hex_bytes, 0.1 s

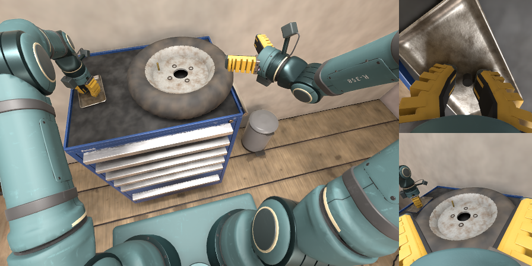R 111 332 455, -71 7 70, 70 2 71, 87. L -418 558 522, -1 100 3, 96 2 -29, 23. Camera 574, 0 86 51, 100 0 0

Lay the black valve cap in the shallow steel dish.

80080080080080080000A8038047C5800800800BF6
